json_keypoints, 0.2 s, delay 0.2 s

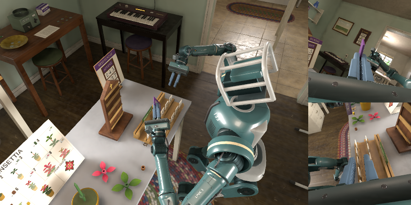R 375 -200 1021, 15 81 -57, 98 -18 1, 20. L 407 41 1085, 31 -86 40, -94 -20 28, 3. Base. Camera 214 751 1893, 19 -66 -73, -96 -27 0
{"right": {"points": [356.9, -297.0, 1089.5, 355.5, -196.5, 1020.9, 394.7, -203.6, 1021.2]}, "left": {"points": [369.7, 144.1, 1036.5, 395.8, 38.3, 1088.1, 417.3, 43.0, 1081.6]}, "base": [0.0, 0.0, 0.000]}

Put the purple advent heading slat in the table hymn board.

{"right": {"points": [356.8, -297.3, 1089.2, 355.6, -196.8, 1020.8, 394.7, -204.0, 1021.1]}, "left": {"points": [369.4, 143.8, 1036.6, 395.1, 38.0, 1088.3, 417.5, 42.8, 1081.6]}, "base": [10.7, 20.1, 0.012]}
